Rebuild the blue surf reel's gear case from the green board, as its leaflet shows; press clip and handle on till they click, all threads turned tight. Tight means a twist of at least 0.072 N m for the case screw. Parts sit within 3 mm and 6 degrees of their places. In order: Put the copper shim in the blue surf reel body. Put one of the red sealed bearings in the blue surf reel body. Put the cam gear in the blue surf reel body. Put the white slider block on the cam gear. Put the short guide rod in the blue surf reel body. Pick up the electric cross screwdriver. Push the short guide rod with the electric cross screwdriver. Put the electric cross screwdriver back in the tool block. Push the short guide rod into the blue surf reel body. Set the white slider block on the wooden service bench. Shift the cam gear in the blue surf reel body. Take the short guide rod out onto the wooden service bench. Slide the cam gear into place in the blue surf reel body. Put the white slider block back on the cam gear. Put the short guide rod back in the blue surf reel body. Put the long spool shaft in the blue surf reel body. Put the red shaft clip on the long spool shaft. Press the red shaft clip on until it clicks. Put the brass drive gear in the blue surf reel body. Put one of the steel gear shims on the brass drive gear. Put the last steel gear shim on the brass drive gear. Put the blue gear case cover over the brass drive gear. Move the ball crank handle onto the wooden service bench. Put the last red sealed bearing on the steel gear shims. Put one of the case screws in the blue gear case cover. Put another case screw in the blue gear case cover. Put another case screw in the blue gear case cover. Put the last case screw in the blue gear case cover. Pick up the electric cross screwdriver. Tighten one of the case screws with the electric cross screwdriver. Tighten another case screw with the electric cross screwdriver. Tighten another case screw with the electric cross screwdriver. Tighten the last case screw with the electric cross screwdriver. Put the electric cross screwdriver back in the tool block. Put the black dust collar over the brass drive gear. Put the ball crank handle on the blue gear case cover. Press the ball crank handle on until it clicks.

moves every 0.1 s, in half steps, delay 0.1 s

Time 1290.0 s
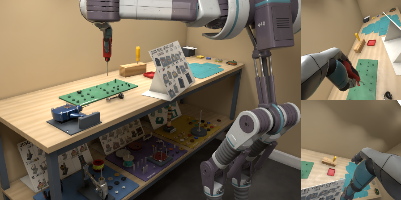C521 R540503693500600500456500590119t521486652i530630654m506630655e644497718 L443579635501600501501501400036t521471653i530415655m506414655e462512498

L474500399498518498500e540474441
L474502399498518498500e539476448
L474504395498520498500e541480447
L476502395500520500500
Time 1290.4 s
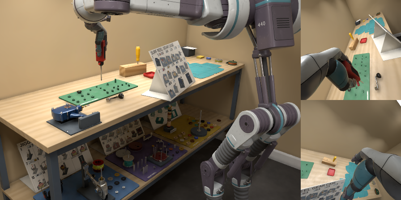C521 R540503693500600500456500590119t521486652i530630654m506630655e644497718 L437580611501600500485500401036t521471653i530415655m506414655e474504482

L476502397500520500500
L476502397498520498500
L474502397496520499500
L474502395498522498500
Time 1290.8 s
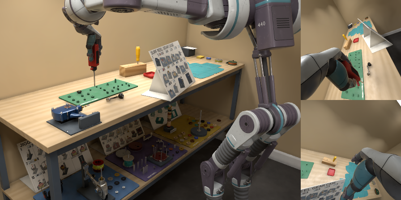C521 R540503693500600500456500590119t521486652i530630654m506630655e644497718 L433580591501600501472501404036t521471653i530415655m506414655e480502475

L475504393498522498500
L476504395498522498500
L476504399498522498500
L478504405496524499500
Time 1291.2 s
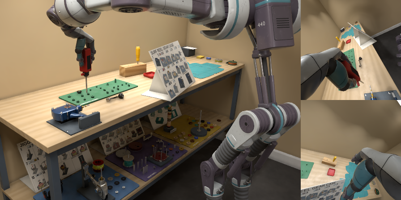C521 R540503693500600500456500590119t521486652i530630654m506630655e644497718 L427581569501600501457501410036t521471653i530415655m506414655e486501469

L479504412496524499500
L483504430498522498500
L488504447498520498500
L492502471498514500500
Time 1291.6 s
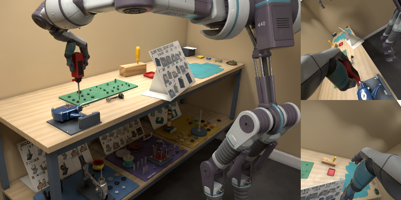C521 R540503693500600500456500590119t521486652i530630654m506630655e644497718 L423582550502600500442501419036t521471653i530415655m506414655e489502467

L498500490498508500500
L500498498
hold
L500498500498500500500
